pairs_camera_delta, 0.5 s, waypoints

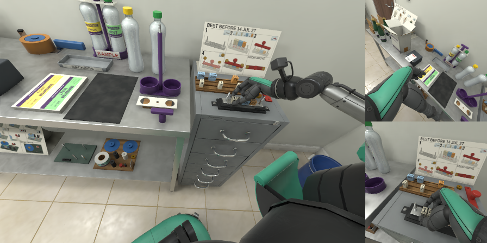R 195 -85 525, -60 47 64, 7 -77 63, 13, tips 16 27 124, 16 67 126, 7 43 69, -10 42 60, -22 40 54. L -356 -139 109, 50 12 86, 80 31 -51, 96, tips 15 12 123, 21 -106 124, 4 -106 125, -13 -107 122, -28 -104 102. Base. Head -31 40. Camera 1223, 10 -64 -76

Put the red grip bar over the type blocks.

R: position x=+46 y=-37 z=-5 rotation rx=+1.6 ry=-4.4 rz=-8.5 grip=+1 thumb thumb_x=+0 thumb_y=+0 thumb_z=+0 index index_x=+0 index_y=+0 index_z=+0 middle middle_x=-1 middle_y=+0 middle_z=+4 ring ring_x=+0 ring_y=-2 ring_z=+6 little little_x=+1 little_y=-1 little_z=+5 | L: position x=+0 y=+0 z=+0 | base forward=+0 left=+0 turn_left=+0.0 | head pan=+0.1 tilt=+0.0
